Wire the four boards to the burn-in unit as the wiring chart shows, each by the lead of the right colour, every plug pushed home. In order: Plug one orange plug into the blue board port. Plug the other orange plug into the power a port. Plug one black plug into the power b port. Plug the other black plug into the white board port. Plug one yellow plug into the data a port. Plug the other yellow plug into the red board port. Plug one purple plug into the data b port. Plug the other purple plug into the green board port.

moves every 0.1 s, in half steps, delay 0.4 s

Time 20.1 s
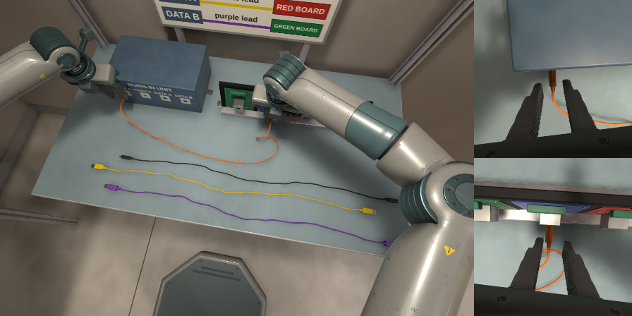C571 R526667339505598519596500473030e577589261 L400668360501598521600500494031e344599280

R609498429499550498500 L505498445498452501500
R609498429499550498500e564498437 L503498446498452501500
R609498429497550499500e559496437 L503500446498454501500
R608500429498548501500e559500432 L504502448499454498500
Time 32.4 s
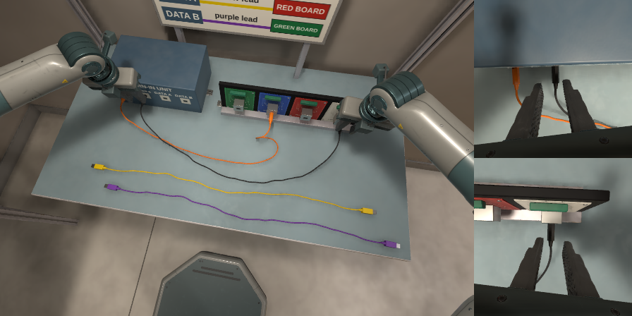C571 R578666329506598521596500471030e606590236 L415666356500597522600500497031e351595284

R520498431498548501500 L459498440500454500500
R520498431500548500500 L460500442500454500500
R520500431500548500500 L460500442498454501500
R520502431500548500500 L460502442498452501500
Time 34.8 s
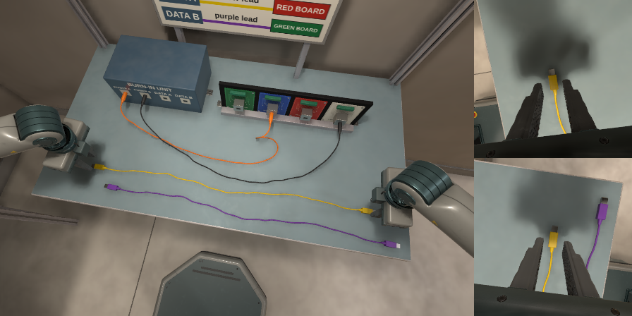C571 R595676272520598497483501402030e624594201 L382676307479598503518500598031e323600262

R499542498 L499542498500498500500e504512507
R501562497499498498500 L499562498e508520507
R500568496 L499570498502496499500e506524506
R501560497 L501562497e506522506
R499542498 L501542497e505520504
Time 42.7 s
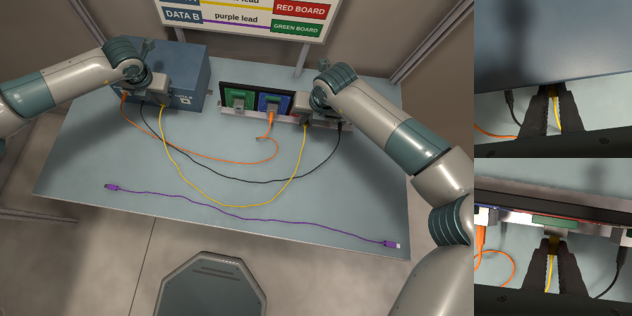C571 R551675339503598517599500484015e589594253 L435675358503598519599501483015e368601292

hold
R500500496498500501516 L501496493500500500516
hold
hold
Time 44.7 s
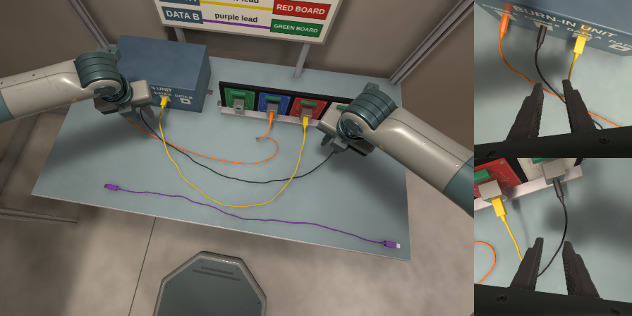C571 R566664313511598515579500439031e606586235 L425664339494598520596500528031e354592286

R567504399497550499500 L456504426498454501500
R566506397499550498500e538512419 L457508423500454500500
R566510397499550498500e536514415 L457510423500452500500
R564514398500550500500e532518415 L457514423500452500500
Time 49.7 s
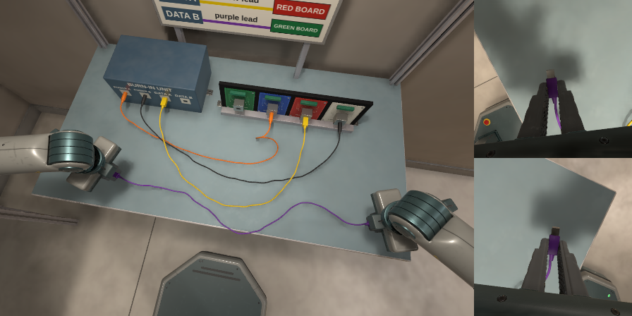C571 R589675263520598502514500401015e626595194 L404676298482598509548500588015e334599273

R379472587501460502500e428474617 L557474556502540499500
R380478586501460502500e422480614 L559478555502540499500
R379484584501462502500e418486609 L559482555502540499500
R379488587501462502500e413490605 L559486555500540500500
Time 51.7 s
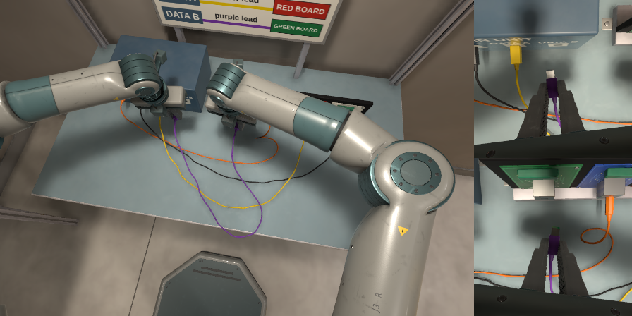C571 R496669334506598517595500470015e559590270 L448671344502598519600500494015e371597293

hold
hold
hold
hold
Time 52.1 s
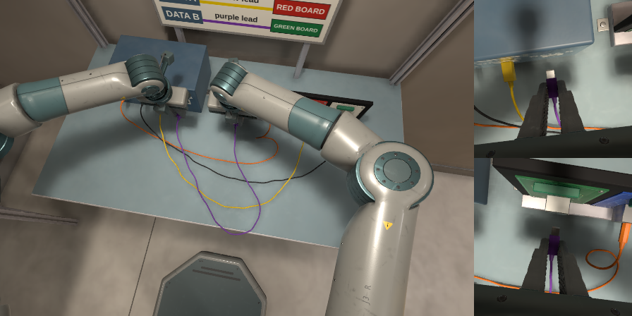C571 R496674340503598518599500484015e557594271 L449675348503598520599500484015e372599294

hold
R503498496 L503496496
hold
R503498496
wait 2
R501498502 L504498503
R499498507 L506498506500502500500
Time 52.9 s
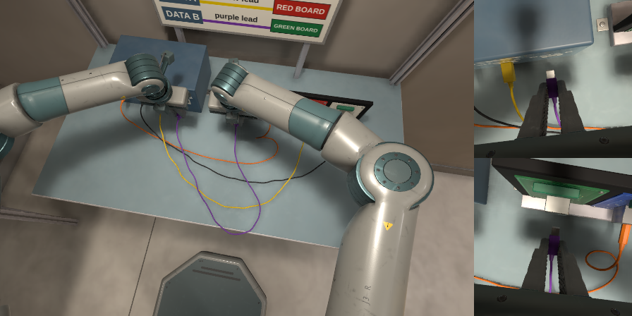C571 R496674340503598518599500484015e557594271 L449675348503598520599500484015e373599294

R498498510 L509498509
R499498512 L510498511
R499498512 L508498511
R499498512 L507498510
R501498511 L505498509
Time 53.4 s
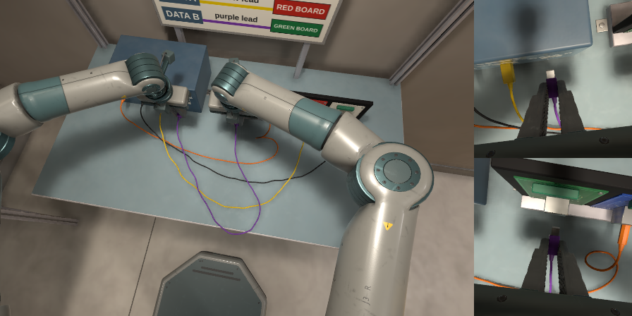C571 R496674340503598518599500484015e557594271 L450675348504598519599500483015e373599294

R500498509 L503498510
R502498508 L503498510
R503498510 L503498510
R503498514 L505498513
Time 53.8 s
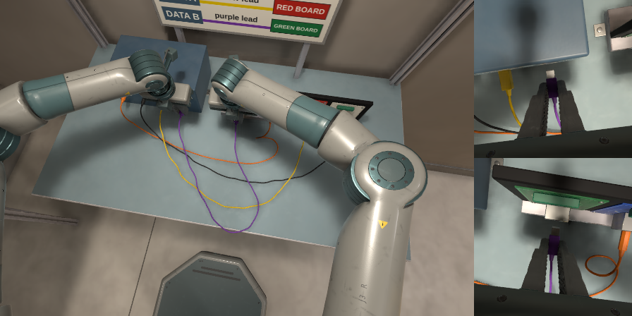C571 R496674343503598518599500484015e555595272 L451675351504598519598500483015e375600295

R505498518 L505498518
R504498520 L504498520
R506498524 L506498524
R506498524 L505498522
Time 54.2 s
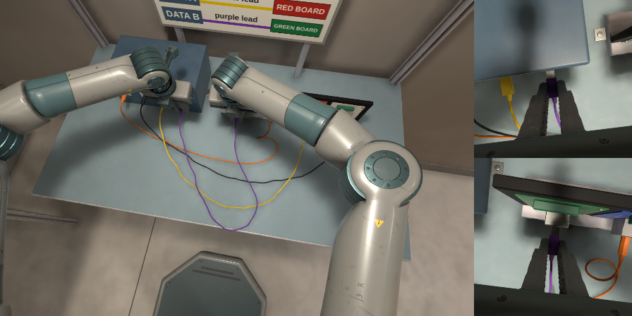C571 R496675345503598518599500484015e554595272 L452675352504598519598500483015e377600295

R506498524 L505498522
hold
hold
R505500513 L502498508
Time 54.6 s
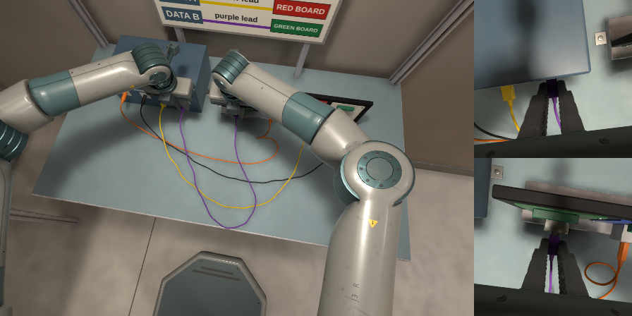C571 R496674347503599517599500484015e551596273 L452675354503598518598500483015e379600295

R503498505 L502498499
R500498496 L500498496
R501498493 L501498493
R501498493 L501498493
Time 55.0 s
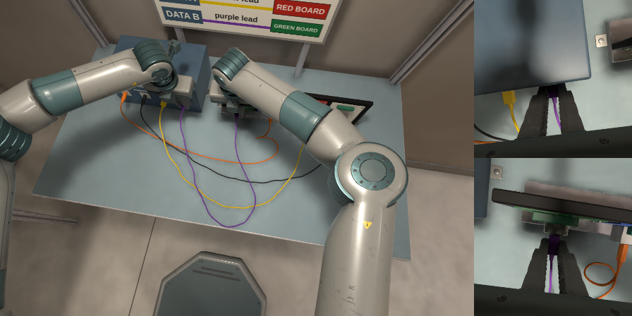C571 R496674347503599516599500484015e550597273 L452675356503598518599500483015e381601296

R501498493502500499500
hold
hold
hold
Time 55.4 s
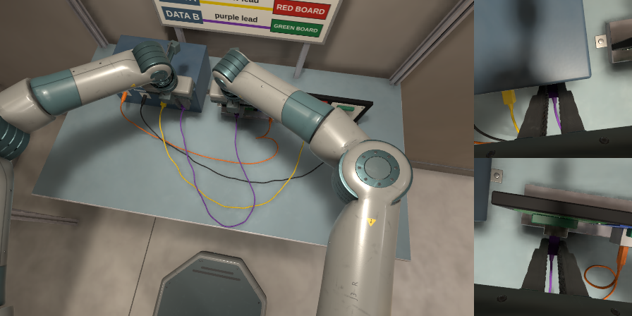C571 R497675348503598518599500484015e552596273 L452675356503598519599500483015e379600296

R501496493498500501516 L501496493498500501516
hold
hold
hold
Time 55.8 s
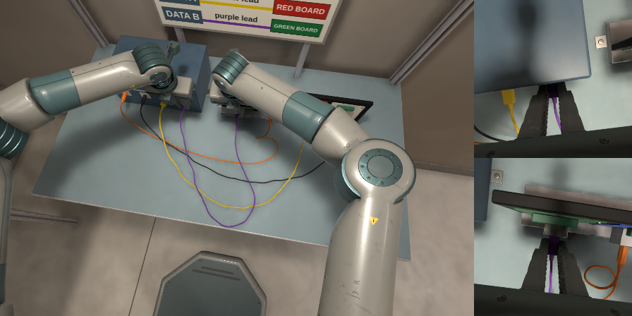C571 R497675348503598519599500484015e552596273 L452675356504598520599500483015e379600295

hold
R500486496 L500490496
R501470488500500500505 L498476492
R506442481 L495454487502500499503
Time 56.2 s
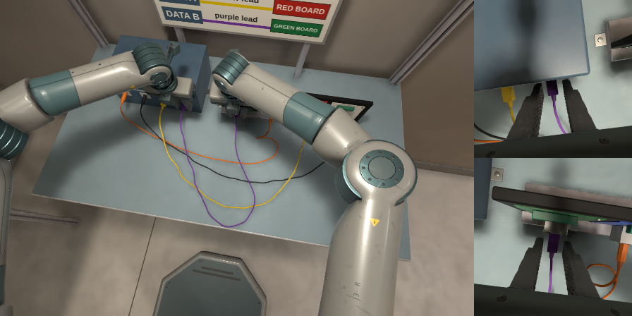C571 R497674347503598519599500484031e553596272 L452675355503598519599500483031e379600295

R518422475502500499526 L491434482502500499521
R547412468 L475418482
R576412464502500499540 L457412482500500500525
R598416462500500500523 L439410487
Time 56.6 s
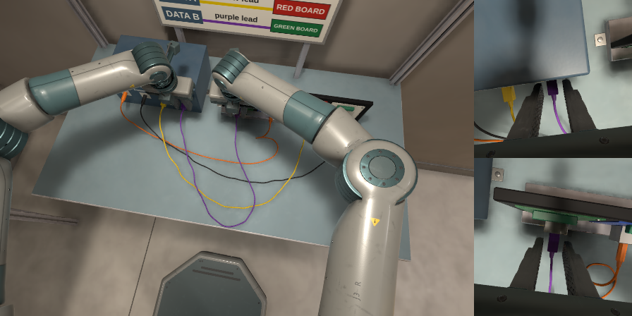C571 R496673347503598518599500484031e553595272 L452674355503598519599500483031e378599295

R607420463500500500531 L426410489500500500525
R610420464 L419408493
R610420464500500500519 L417410492500500500519
R607422463 L421416492
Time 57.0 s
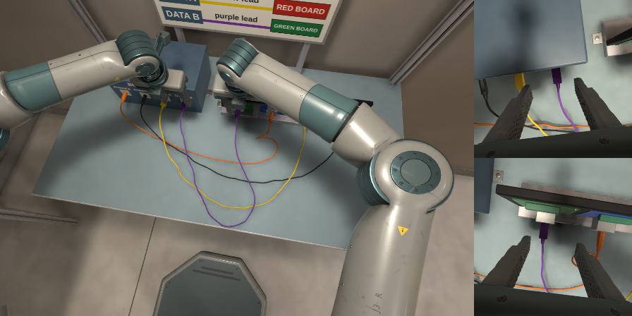C571 R502660343503598520599500484071e560587269 L449662352504598520599500483077e374593294

R602428466500502500507 L430424492501498502506
R581444473 L446442492
R558460481e530478471 L463458495
R532476488e511486487 L478478498
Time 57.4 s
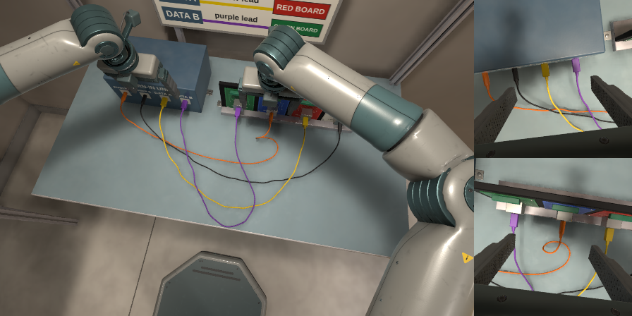C571 R518649338503598520599500484116e575581260 L438649351504598520598499483117e363587289

L488488499500500500500
hold
hold
hold
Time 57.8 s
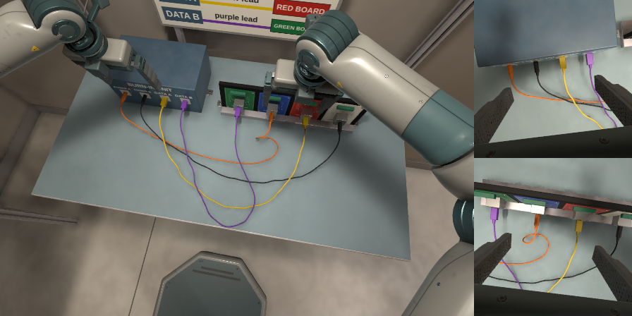C571 R534637333503598520599501483128e585576252 L426637350504598521599500483128e356583285

hold
L501498497
hold
hold
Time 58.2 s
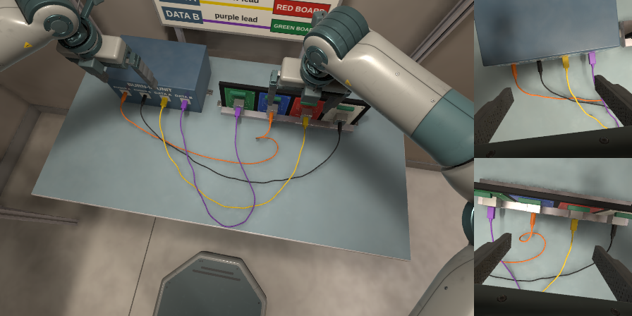C571 R536636332503598520599500483128e586575251 L425636351504598520599500483128e356582285

hold
hold
hold
hold
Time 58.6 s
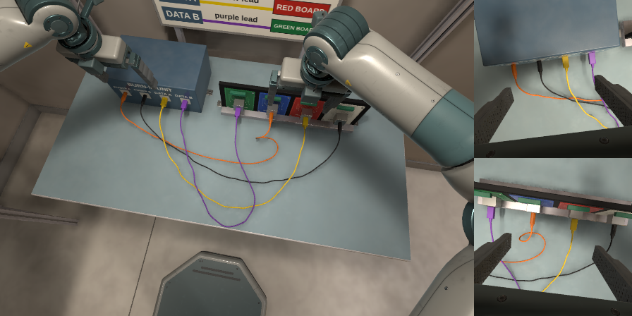C571 R536636332503598520599500483128e586575251 L425636351504598520599500483128e356582285

hold
hold
hold
hold
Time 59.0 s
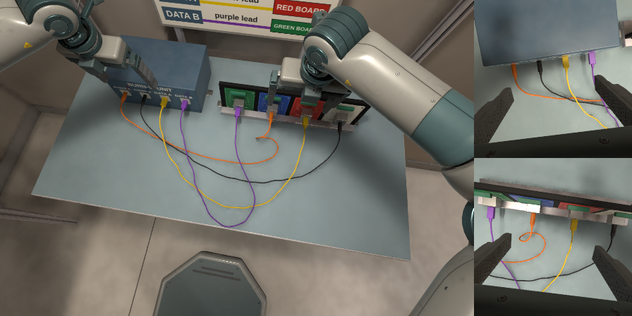C571 R536636332503598520599500483128e586575251 L425636351504598520599500483128e356582285

done
